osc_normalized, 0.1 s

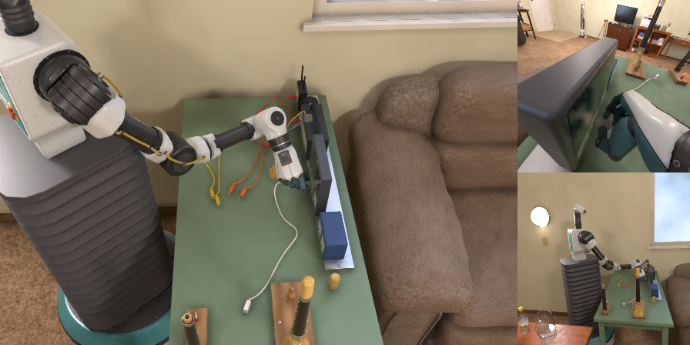R 502 -412 806, 32 -32 -89, -61 -79 6, 6, tips 17 33 107, 18 63 109, 7 44 63, -10 43 56, -21 42 51. Base. Camera -209 -996 1922, 43 48 -76, 76 -65 1

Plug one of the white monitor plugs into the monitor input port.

[0.002, 0.000, 0.000, 0.000, 0.000, 0.000, 1.00, 0.000, 0.000, 0.000, 0.000, 0.000, 0.000, 0.000, 0.000, 0.000, 0.000, 0.000, 0.000, 0.000, 0.000, 0.000, 0.000, 0.000, 0.000]
